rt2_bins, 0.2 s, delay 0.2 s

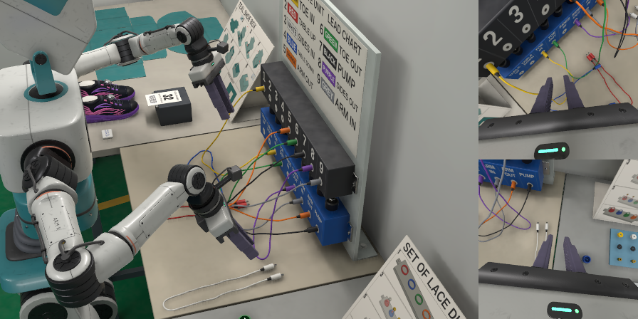R 450 -378 1022, 50 -1 -87, -2 -100 0, 26. L 542 143 1059, 31 -23 -92, -60 -80 -1, 26. Base. Camera 144 -1413 2047, 22 78 -58, 96 -28 -2

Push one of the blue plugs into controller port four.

0 128 128 128 128 128 128 203 114 94 105 129 128 65 202 128 128 128
